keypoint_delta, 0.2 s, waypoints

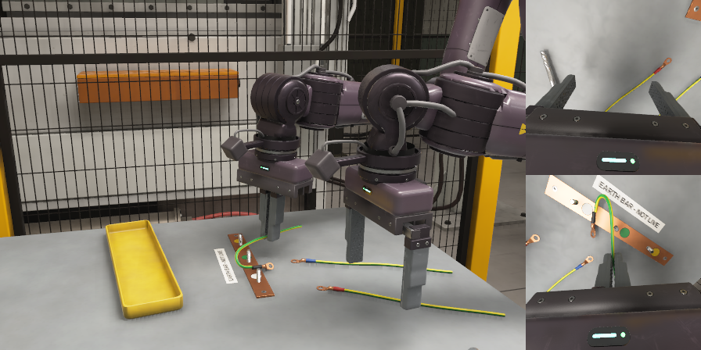R 11 302 730, -6 100 -1, -77 -5 64, 3. L 139 278 543, 0 100 0, -34 0 94, 110. Camera 345, 0 28 96, 100 0 0

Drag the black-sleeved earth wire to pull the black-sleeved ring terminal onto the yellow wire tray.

R505455500469498500475496493 L501500500499500500499500500
